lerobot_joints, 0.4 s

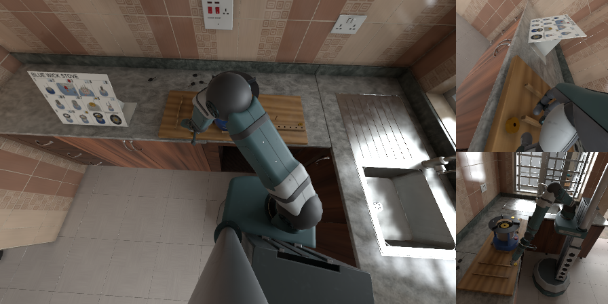R joints -54 50 105 -17 -23, 409 482 68, 26 -5 -97, 30 95 4, 22, tips 17 21 107, 17 73 108, 7 44 74. Torso joints 784. Base. Head 12 67. Camera -3 186 831, 38 8 -92, 20 -98 0
{"j1.pos": -54.1, "j2.pos": 50.4, "j3.pos": 104.8, "j4.pos": -16.8, "j5.pos": -23.0, "grip.pos": 23, "thumb_x.pos": 16.5, "thumb_y.pos": 21.2, "thumb_z.pos": 106.7, "index_x.pos": 16.6, "index_y.pos": 72.9, "index_z.pos": 107.7, "middle_x.pos": 6.5, "middle_y.pos": 43.9, "middle_z.pos": 74.1, "t1.pos": 784.3, "forward.pos": 0.0, "left.pos": 0.0, "turn_left.pos": 0.0, "pan.pos": 11.7, "tilt.pos": 67.1}

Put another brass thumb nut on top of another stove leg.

{"j1.pos": -54.2, "j2.pos": 50.8, "j3.pos": 105.0, "j4.pos": -17.5, "j5.pos": -22.8, "grip.pos": 23, "thumb_x.pos": 16.6, "thumb_y.pos": 21.7, "thumb_z.pos": 106.7, "index_x.pos": 16.6, "index_y.pos": 72.9, "index_z.pos": 107.7, "middle_x.pos": 6.5, "middle_y.pos": 43.9, "middle_z.pos": 74.2, "t1.pos": 784.3, "forward.pos": 0.0, "left.pos": 0.0, "turn_left.pos": 0.0, "pan.pos": 11.7, "tilt.pos": 67.1}
